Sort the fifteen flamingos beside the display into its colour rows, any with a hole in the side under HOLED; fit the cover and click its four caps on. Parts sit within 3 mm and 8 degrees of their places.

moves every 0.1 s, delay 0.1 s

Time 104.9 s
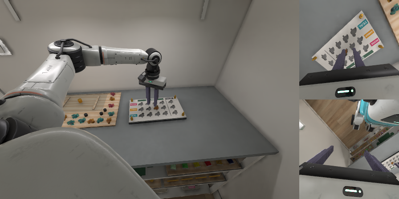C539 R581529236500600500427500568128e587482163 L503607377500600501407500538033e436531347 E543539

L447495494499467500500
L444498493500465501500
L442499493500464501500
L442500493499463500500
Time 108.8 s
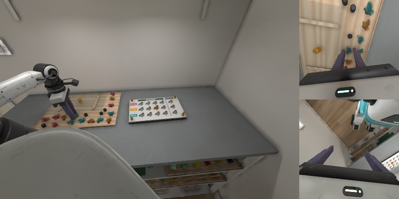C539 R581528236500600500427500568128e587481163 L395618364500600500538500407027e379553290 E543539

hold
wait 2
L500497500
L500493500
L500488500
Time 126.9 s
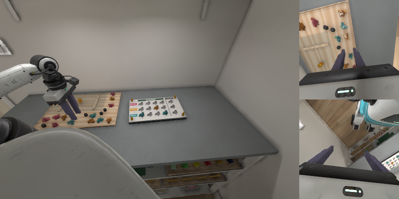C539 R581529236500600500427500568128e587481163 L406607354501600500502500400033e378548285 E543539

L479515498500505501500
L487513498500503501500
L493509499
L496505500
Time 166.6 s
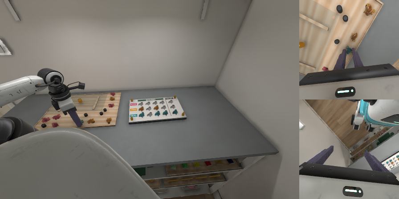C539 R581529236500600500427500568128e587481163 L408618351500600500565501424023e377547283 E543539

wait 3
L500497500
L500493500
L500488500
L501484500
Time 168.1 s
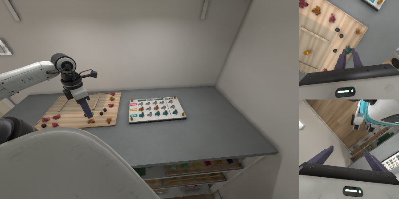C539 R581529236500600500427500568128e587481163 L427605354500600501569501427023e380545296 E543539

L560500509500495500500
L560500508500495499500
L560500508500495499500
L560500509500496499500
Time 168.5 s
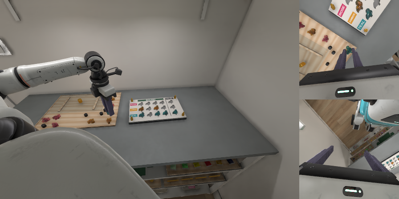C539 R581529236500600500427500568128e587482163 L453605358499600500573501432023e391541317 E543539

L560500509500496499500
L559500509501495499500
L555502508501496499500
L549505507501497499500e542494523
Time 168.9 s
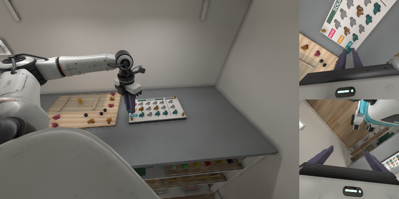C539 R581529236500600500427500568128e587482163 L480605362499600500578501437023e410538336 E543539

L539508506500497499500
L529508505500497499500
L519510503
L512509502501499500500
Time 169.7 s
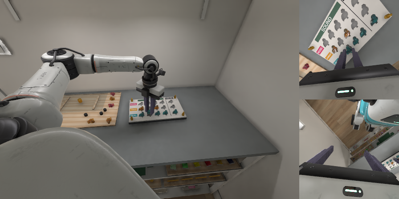C539 R581528236500600500427500568128e587481163 L501611365500600501582501442023e429537345 E543539

hold
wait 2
L500503500
L500507499
L500508499
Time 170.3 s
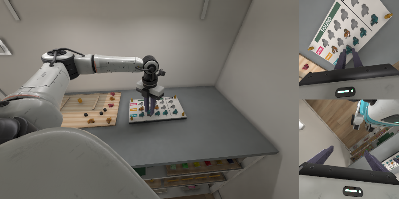C539 R581528236500600500427500568128e587481163 L501612365500600501581501442023e429537345 E543539

L500507500
L500507500
L500506500
L500504500
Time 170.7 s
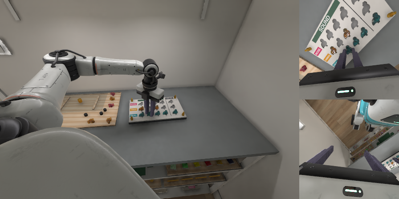C539 R581528236500600500427500568128e587481163 L501615365500600500581501442023e429538346 E543539

L500503500
hold
hold
L500500500499500500510
L500500500499500500506
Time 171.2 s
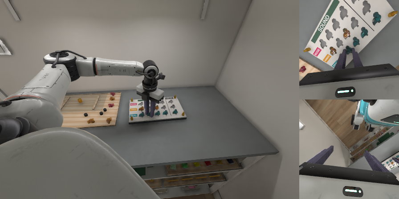C539 R581528236500600500427500568128e587481163 L501616365500600501581501442023e429538346 E543539

hold
hold
L500499500
L500494500
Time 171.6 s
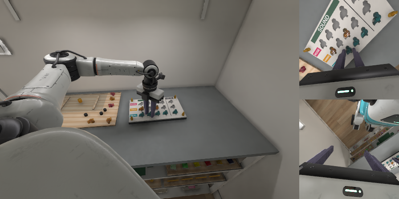C539 R581528236500600500427500568128e587481163 L501616365500600500581500442029e429538346 E543539

L499489500
L495485500500501500500
L489483499500503500504
L479484497500505500500
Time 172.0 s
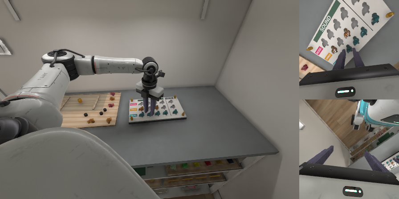C539 R581529236500600500427500568128e587481163 L500612365500600500581500441029e428537345 E543539

L470486496500507500500
L460490495500509500500
L451494494500512500500
L445497494500513500500
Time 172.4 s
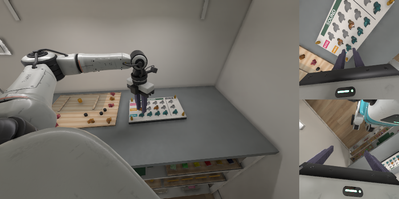C539 R581529236500600500427500568128e587481163 L488606363500600500575500433029e416537340 E543539

L443499494500514500500
L442500493499514501500
L442500492499514501500
L442500493500514501500e468509457
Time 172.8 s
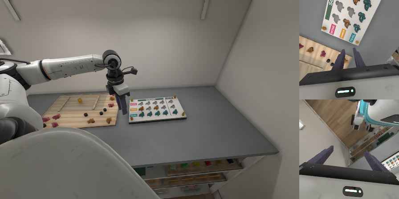C539 R581528236500600500427500568128e587481163 L463605360501600500559500419033e397540325 E543539

L442501493500514501500e472509457
L447504494499513500500e478508460
L452508494499511501500e482506463
L462512496500509501500e489504473
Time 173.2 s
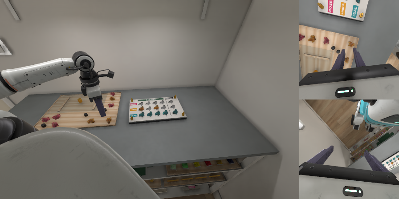C539 R581528236500600500427500568128e587481163 L438605357501600500541500409033e384543305 E543539

L472515497500507501500
L481515498500505501500
L488513498500503500500
L493509499
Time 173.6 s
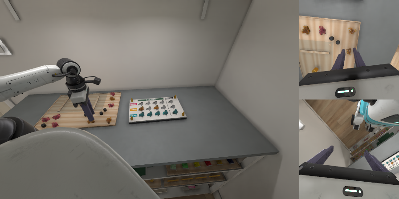C539 R581528236500600500427500568128e587481163 L425611356500600500531500405033e380544296 E543539

L496505500
hold
hold
hold
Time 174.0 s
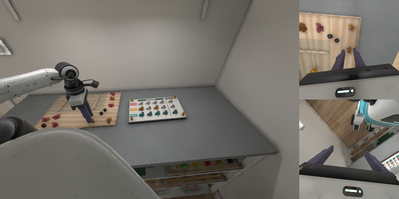C539 R581528236500600500427500568128e587481163 L423614355500600500530500405033e379544294 E543539

hold
L500500500500501500500
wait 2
L501503500500502500500
L501506501500503501500
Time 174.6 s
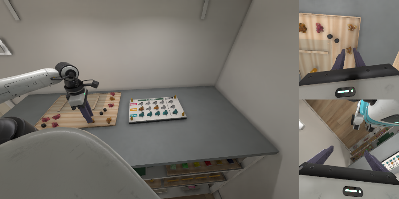C539 R581528236500600500427500568128e587481163 L423614355500600500529500404033e379544294 E543539

L501507501500502501500
L500507500500501500500
L500506500
hold
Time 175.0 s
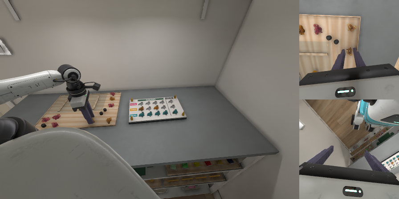C539 R581528236500600500427500568128e587481163 L423617356500600500526500404033e380544295 E543539

L500501500
L500500500500500500467
hold
hold
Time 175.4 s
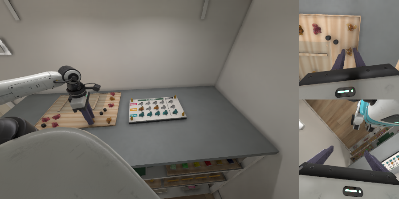C539 R581528236500600500427500568128e587481163 L423618356500600500526500403033e380544295 E543539

hold
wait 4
L500497500
L500494500
L500489500e500504499
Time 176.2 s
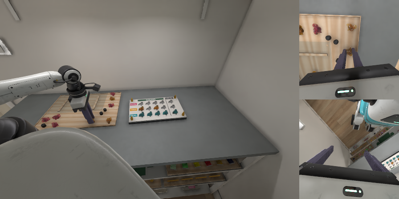C539 R581528236500600500427500568128e587481163 L423617356500600500526500403023e380544295 E543539

L500484500
L503482501500503500500
L507483501500507500500
L514485504500512500500
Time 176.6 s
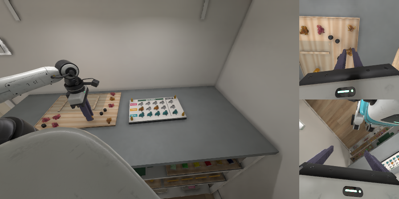C539 R581529236500600500427500568128e587481163 L424611356500600500525500403023e380545295 E543539

L520488506500518500500
L527492508500525500500
L532494509500530500500e511498526
L536497510500533500500e515498531
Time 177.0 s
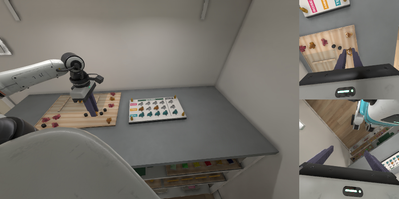C539 R581529236500600500427500568128e587481163 L432606358500600500498500400023e382543302 E543539

L538499510500534500500e518496532
L539500510500535499500e520497531
L538500511500535499500
L538500511500535500500
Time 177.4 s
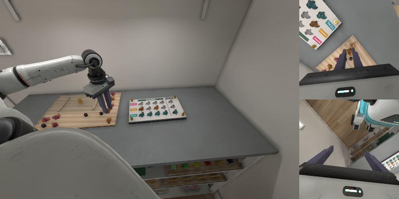C539 R581529236500600500427500568128e587481163 L449605362500600500448500414023e390542316 E543539

L538500510500535500500
L539500511500535499500
L538500511500535499500
L538500510501536499500
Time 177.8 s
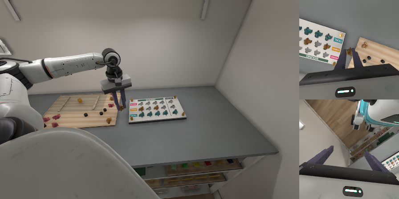C539 R581529236500600500427500568128e587481163 L465605367500600500412500453023e401539329 E543539

L539500511501536499500
L538500511500535500500
L537501510500534500500
L535502510501532500500e531494515
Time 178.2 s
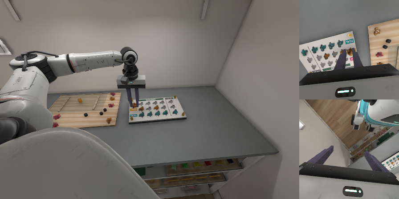C539 R581529236500600500427500568128e587481163 L482605372500600500400500505023e415538339 E543539

L531504509501529499500
L525507507501524499500
L519510505500518500500
L513509503500512500500
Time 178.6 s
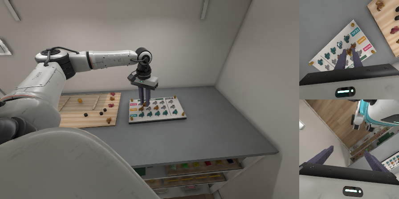C539 R581529236500600500427500568128e587481163 L496607376500600500412500547023e427536345 E543539

L508508502500507500500
L504506501500504500500
L502503501
hold
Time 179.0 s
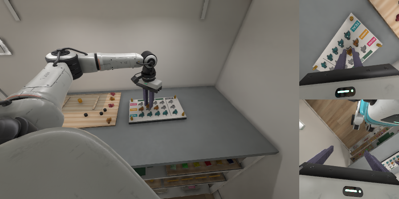C539 R581529236500600500427500568128e587481163 L500610377500600500419500558023e432537346 E543539

L500500500
hold
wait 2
L500504500501501500500
L500507500
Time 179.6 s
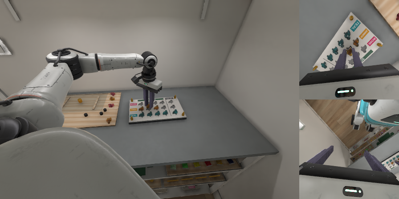C539 R581529236500600500427500568128e587481163 L500611377500600500419500558023e432537346 E543539

L499508500
L499507500
L500507500
L500506500
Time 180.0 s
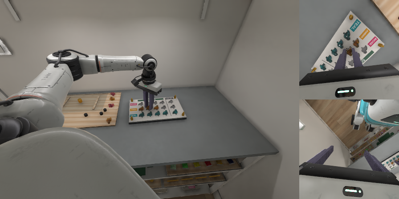C539 R581529236500600500427500568128e587481163 L500614377500600501419500559023e431538346 E543539

L500504500
L500502500
L500501500
hold
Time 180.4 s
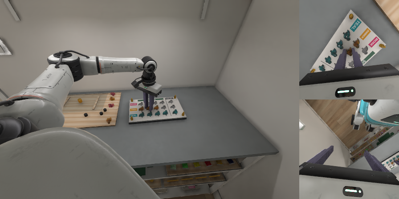C539 R581529236500600500427500568128e587481163 L500616377500600501419500559023e432539346 E543539

hold
L500501500500500500510
L500501500500500500506
hold
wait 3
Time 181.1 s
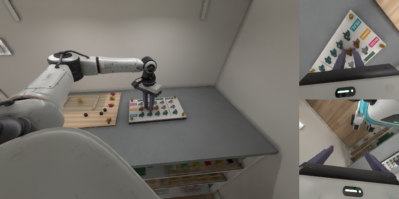C539 R581529236500600500427500568128e587481163 L500616377500600501419500559029e432539346 E543539

L500496500
L500491500
L499486499500499500500
L498483499500496500500
L494484499501491499504
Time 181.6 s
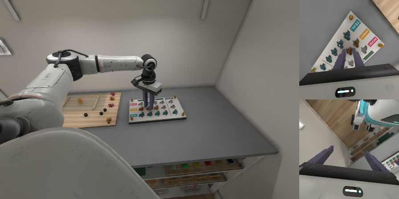C539 R581529236500600500427500568128e587481163 L500613377500600501419500558029e431538346 E543539

L490486498502485499500
L485489496503478499500
L481492495504472499500
L478495495505469499500
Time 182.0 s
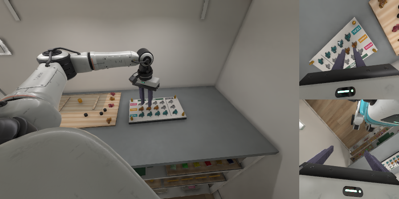C539 R581529236500600500427500568128e587481163 L496606376501600504408499539033e425537344 E543539

L476498494505466499500
L475499494505465500500
L474500494505464501500
L474500493505464501500
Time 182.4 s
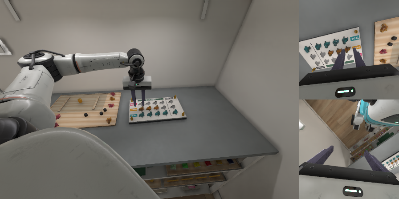C539 R581529236500600500427500568128e587481163 L485605373498599512401500490033e416537340 E543539

L473500492504464502500
L473500493504464503500
L474500492504465503500
L473500492503465504500
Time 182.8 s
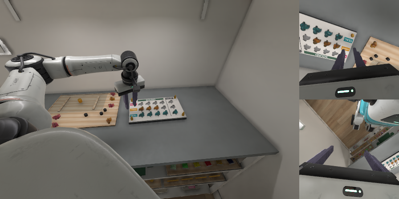C539 R581529236500600500427500568128e587481163 L474605370488598516420500440033e410538336 E543539

L473500491503464505500
L473500491502464505500
L473499490502464505500
L473499489501464505500
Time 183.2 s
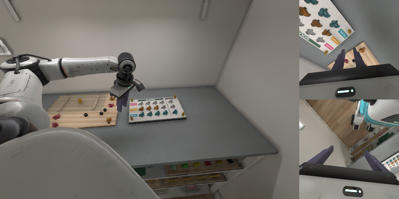C539 R581529236500600500427500568128e587481163 L462605366475596510462500407033e408539335 E543539

L474500489500465506500
L476501490500467506500
L479502490499469505500
L482503491499474504500
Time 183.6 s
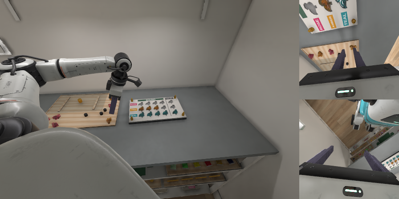C539 R581529236500600500427500568128e587481163 L450605362466594495514500401033e406539333 E543539

L486505493499480503500
L490506495499485502500
L494506497500490501500
L496504498500495501500
